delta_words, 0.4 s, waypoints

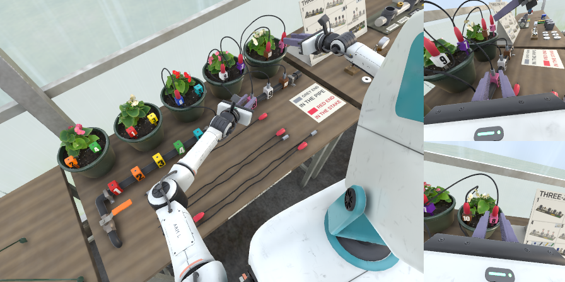R 262 612 905, -47 38 80, 85 -4 52, 30. L 73 720 680, 45 39 81, 87 2 -50, 26. Base. Camera 813, -10 83 55, 99 12 0

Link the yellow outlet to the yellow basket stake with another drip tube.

R right 15 down 4 near 70 tipnear 7 ccw 14 tipright 20 L left 48 up 37 near 59 tipnear 13 cw 7 tipleft 15 B500500500
